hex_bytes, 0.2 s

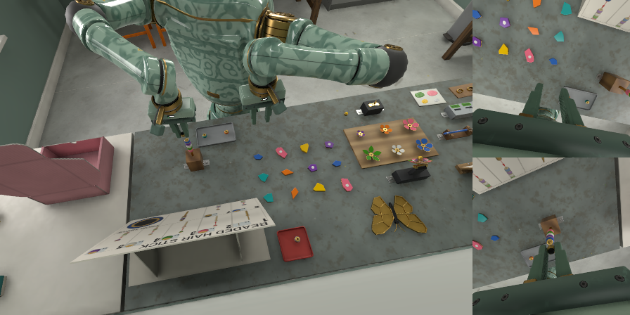R -187 551 392, 0 100 1, -100 0 -6, 13. L 42 548 433, 0 100 0, -98 0 -18, 30. Base. Camera 756, -5 87 48, 100 5 0

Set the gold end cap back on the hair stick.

7FC7FF82B800800800EEE800800800800800800BAC800800800
